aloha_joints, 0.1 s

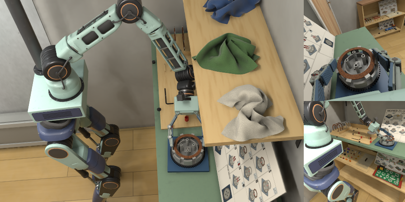R joints -12 57 -20 100 -61 56 -34, 498 -279 935, -10 -89 -44, -99 11 0, 109. Torso joints 399. Base. Camera 412 -1011 2109, -2 63 -77, 99 -8 -9
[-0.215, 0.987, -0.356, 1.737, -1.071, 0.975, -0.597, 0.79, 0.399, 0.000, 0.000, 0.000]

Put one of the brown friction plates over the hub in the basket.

[-0.213, 0.998, -0.354, 1.731, -1.066, 0.977, -0.592, 0.75, 0.399, 0.000, 0.000, 0.000]
